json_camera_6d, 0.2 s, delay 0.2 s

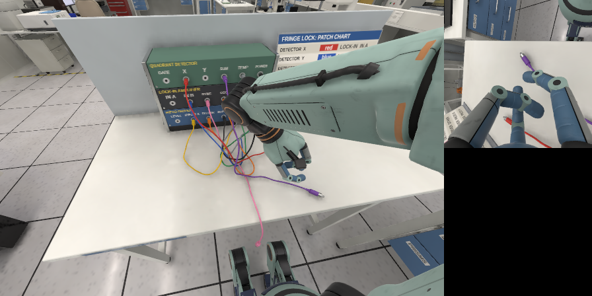R 221 61 399, 69 62 37, -65 33 68, 26, tips 0 28 102, 15 8 146, -15 9 146. Base. Head -9 49. Camera 1276, 0 -66 -75
{"arm": {"position": [0.221, 0.061, 0.399], "rotation": [-0.303, 0.715, -0.630, -0.654, 0.325, 0.683], "gripper": 0.026, "thumb": [0.000, 0.028, 0.102], "index": [0.015, 0.008, 0.146], "middle": [-0.015, 0.009, 0.146]}, "base": [0.000, 0.000, 0.000], "head": [-0.150, 0.851]}

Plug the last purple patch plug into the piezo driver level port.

{"arm": {"position": [0.225, 0.084, 0.413], "rotation": [-0.483, 0.660, -0.575, -0.584, 0.247, 0.773], "gripper": 0.026, "thumb": [0.000, 0.028, 0.102], "index": [0.016, 0.009, 0.146], "middle": [-0.015, 0.009, 0.146]}, "base": [0.000, 0.000, 0.000], "head": [-0.153, 0.851]}
